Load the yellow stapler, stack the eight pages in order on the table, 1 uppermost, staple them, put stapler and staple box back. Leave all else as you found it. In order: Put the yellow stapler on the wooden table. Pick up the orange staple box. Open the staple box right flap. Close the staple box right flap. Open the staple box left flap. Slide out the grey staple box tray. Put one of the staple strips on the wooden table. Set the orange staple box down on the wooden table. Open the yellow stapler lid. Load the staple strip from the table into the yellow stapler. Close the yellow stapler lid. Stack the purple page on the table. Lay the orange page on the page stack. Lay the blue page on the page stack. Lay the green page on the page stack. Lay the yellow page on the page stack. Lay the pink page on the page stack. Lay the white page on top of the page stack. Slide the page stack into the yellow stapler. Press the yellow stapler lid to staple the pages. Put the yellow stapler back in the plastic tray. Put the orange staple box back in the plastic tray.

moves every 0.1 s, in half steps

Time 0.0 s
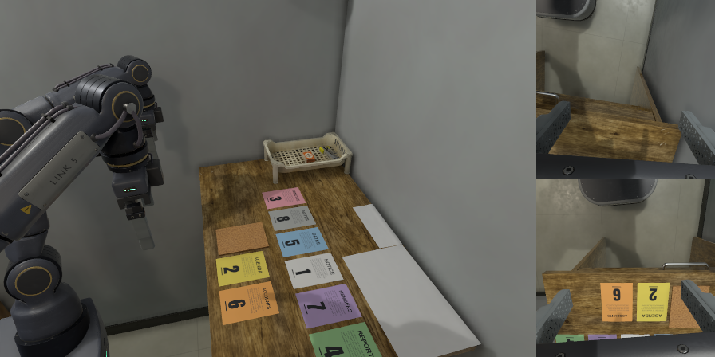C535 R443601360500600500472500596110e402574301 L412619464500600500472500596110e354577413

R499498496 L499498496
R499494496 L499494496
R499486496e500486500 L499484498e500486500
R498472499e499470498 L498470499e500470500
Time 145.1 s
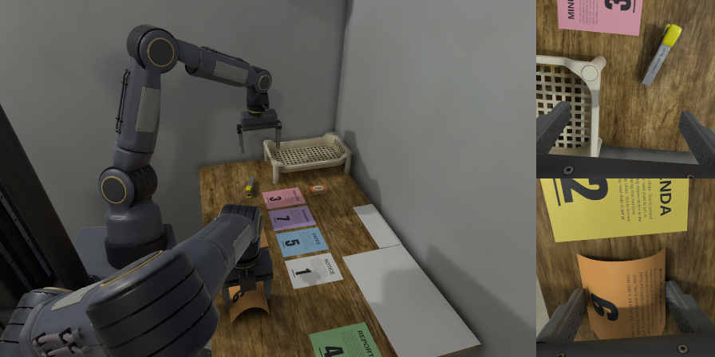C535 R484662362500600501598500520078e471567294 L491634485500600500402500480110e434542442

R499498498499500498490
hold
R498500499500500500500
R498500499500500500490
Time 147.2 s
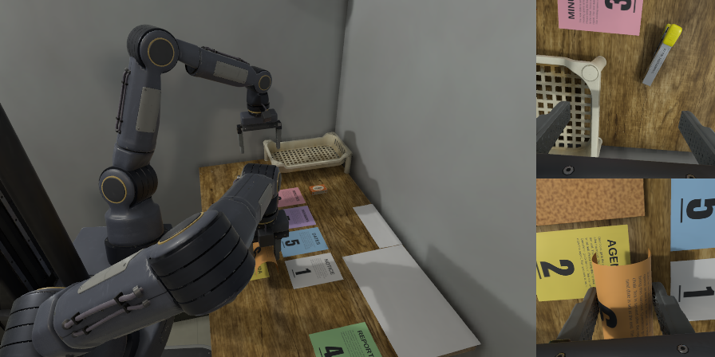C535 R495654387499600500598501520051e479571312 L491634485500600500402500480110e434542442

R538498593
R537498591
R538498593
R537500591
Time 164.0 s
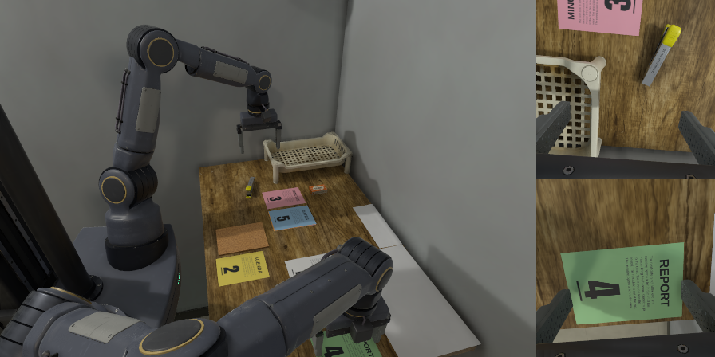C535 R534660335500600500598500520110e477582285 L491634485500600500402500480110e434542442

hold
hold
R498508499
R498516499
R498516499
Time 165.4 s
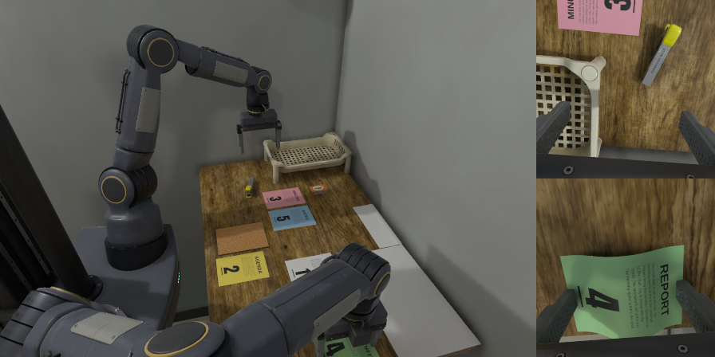C535 R534663334500600500598500520100e478583284 L491634485500600500402500480110e434542442

R498508499499500498490
R498508499499500498490
R500508500499500498490
R500508500502500499490
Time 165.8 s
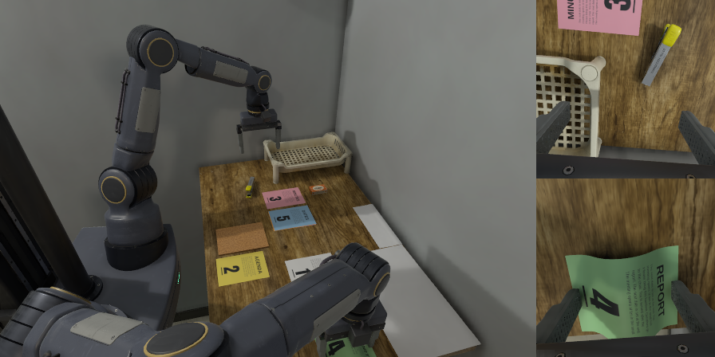C535 R534663334500600500598500520090e478583285 L491634485500600500402500480110e434542442

hold
hold
R499508498499500498500
R498508499499500498497
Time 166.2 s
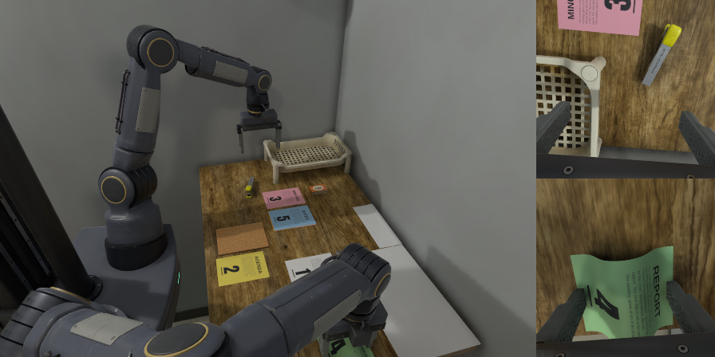C535 R534663334500600500598500520081e478583284 L491634485500600500402500480110e434542442

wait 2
R499504498
R499498498
R499492498
R498488501499500498503
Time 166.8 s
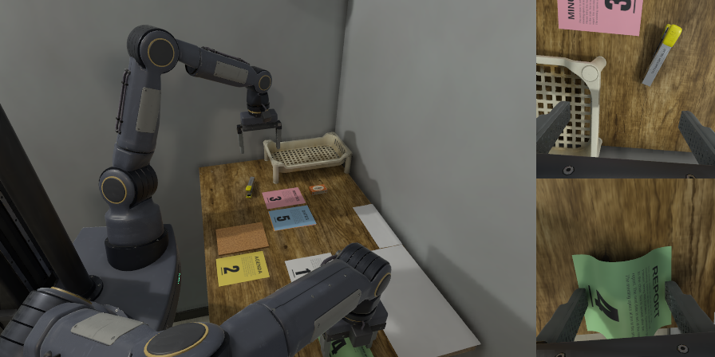C535 R534663334500600500598500520078e478583284 L491634485500600500402500480110e434542442

R496488501
hold
hold
R499500498502500499497
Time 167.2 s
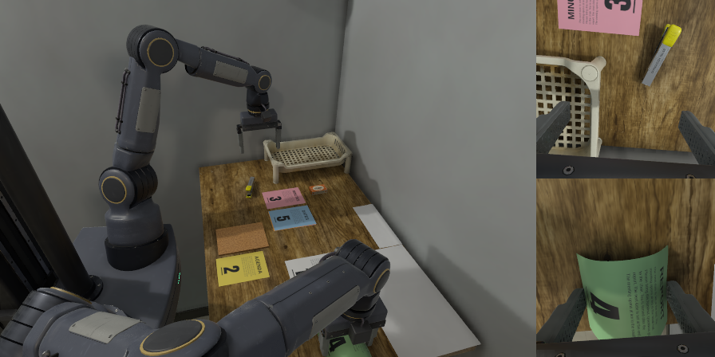C535 R534662334501600500598500520081e477582284 L491634485500600500402500480110e434542442

hold
hold
hold
hold
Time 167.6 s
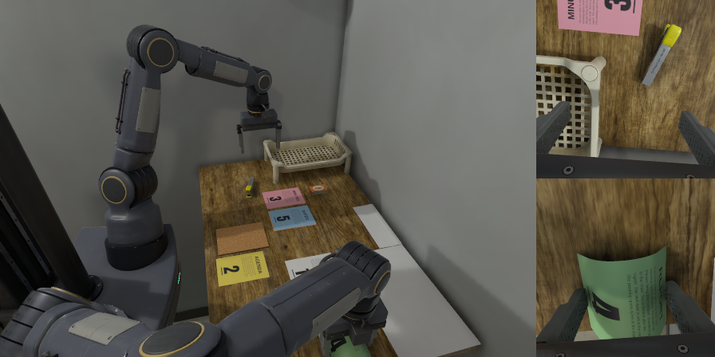C535 R534662334501600500598499520078e477582284 L491634485500600500402500480110e434542442

R498498501500500500490
R498498501500500500490
R498498499500500500490
R498500499500500500490
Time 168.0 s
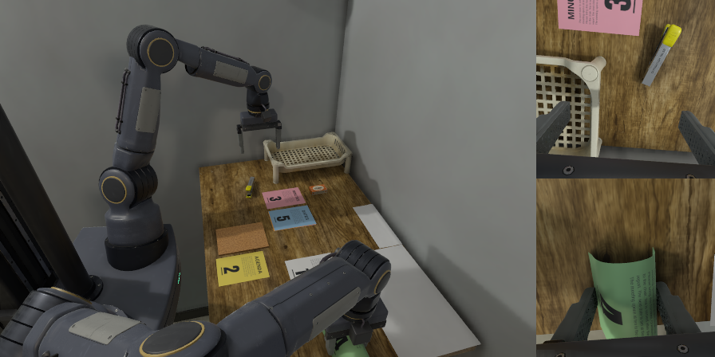C535 R534662334501600500598499520058e477582284 L491634485500600500402500480110e434542442

R498500499500500500492
hold
R498498501500500500491
hold
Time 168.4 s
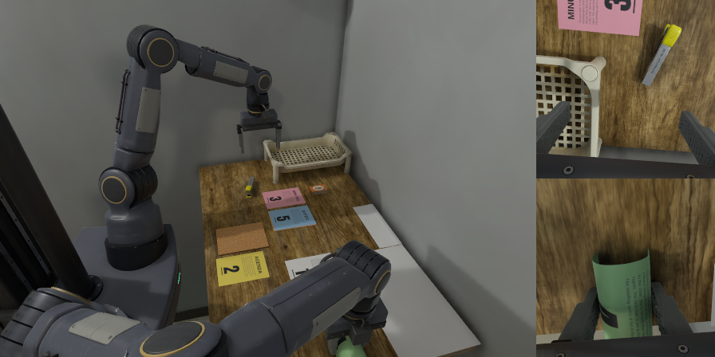C535 R534662334500600500598500520049e477582284 L491634485500600500402500480110e434542442

hold
hold
R498488499
R498468499
R495458514500500500503
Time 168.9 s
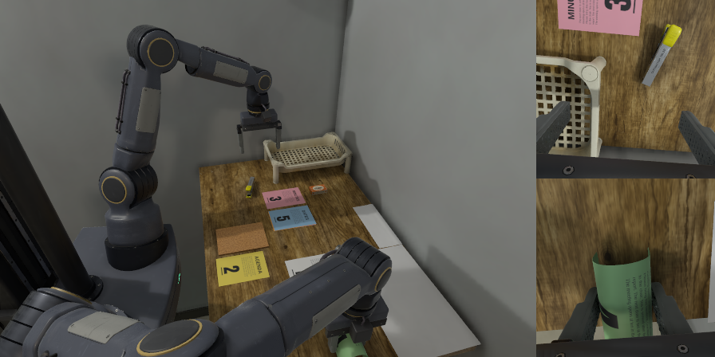C535 R534660334500600500598500520049e476581284 L491634485500600500402500480110e434542442

R490464538
R485478566
R482490586
R479498597500498500497
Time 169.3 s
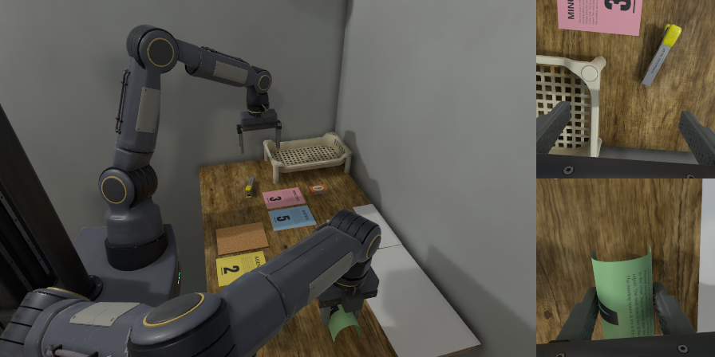C535 R531654347500600500598500520052e479579291 L491634485500600500402500480110e434542442

R478500601
R478500601
R478498601500500500496
R478498601
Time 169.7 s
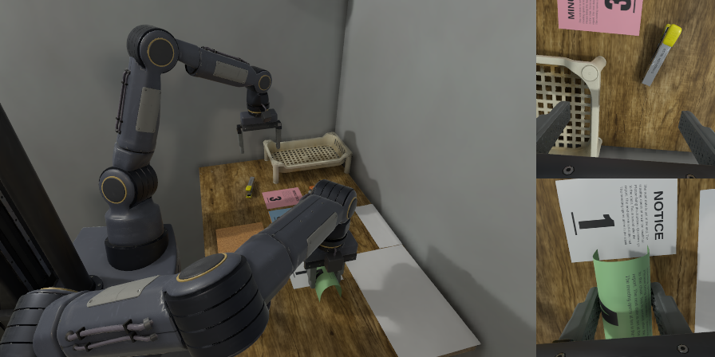C535 R527654370500600500598500521048e484580306 L491634485500600500402500480110e434542442

R476498602500500500503
R477498599
R477498599
R479500597
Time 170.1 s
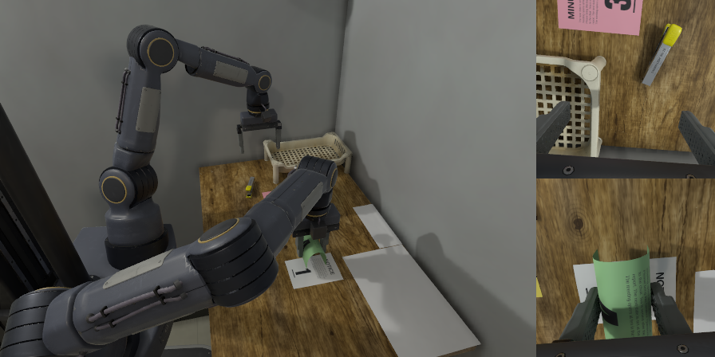C535 R522654392500600499598500521051e486582324 L491634485500600500402500480110e434542442

R477500599
R478498601
R477498599
R479500597
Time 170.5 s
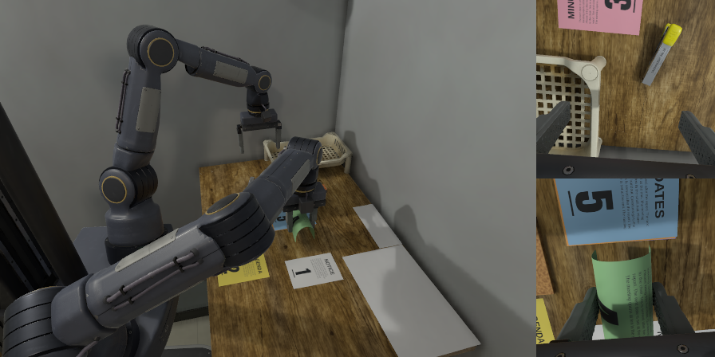C535 R518654414500600499598500521051e485587343 L491634486500600500402500480110e434542442

R479500597
R481506582
R485516558
R492526531
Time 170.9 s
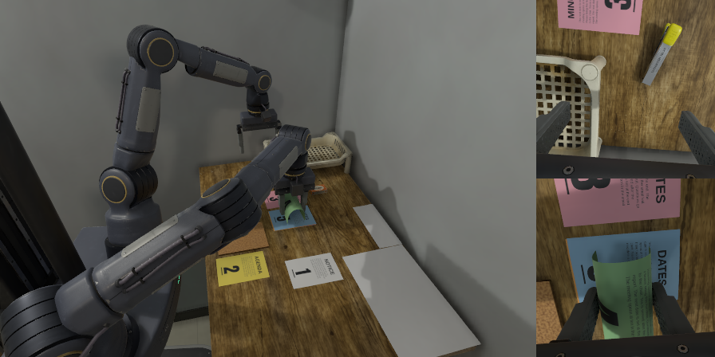C535 R514655431500600499598500521051e479594361 L491634486500600500402500480110e434542442

R497534511
R498530501
hold
hold
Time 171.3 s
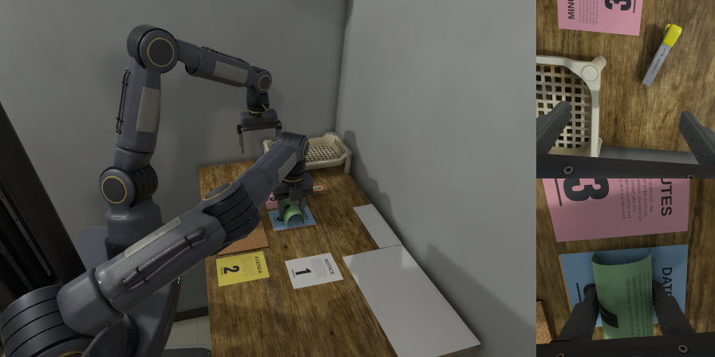C535 R514661434500600500598500521051e479597363 L491634485500600500402500480110e434542442

hold
hold
R499498496
hold
R499498496
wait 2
